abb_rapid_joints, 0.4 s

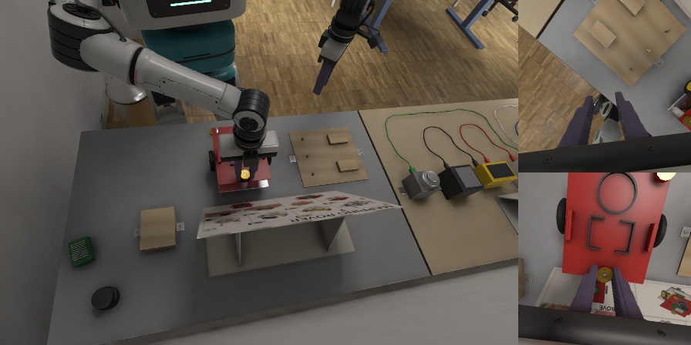R joints 103 0 -113 64 -67 76 70, 523 18 113, 0 0 -100, 20 98 0, 25. L joints 107 78 -94 127 100 -98 -93, 340 331 183, 0 0 -100, 62 -78 0, 38. Torso joints 352. Base. Camera 813 -123 736, -40 25 -88, 37 93 10
T_ROB_R: MoveAbsJ [103.1,-0.1,-113.3,64.0,-67.5,75.5,69.7], vmax, fine, tool0;
T_ROB_R: g_MoveTo 25.2;
T_ROB_L: MoveAbsJ [106.8,78.2,-94.3,126.6,99.9,-97.8,-92.5], vmax, fine, tool0;
T_ROB_L: g_MoveTo 38.3;
Set_torso [351.5];
Set_base [0.0,0.0,0.0];

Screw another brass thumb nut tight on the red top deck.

T_ROB_R: MoveAbsJ [105.5,-1.3,-117.8,63.7,-62.5,73.3,122.0], vmax, fine, tool0;
T_ROB_R: g_MoveTo 0.2;
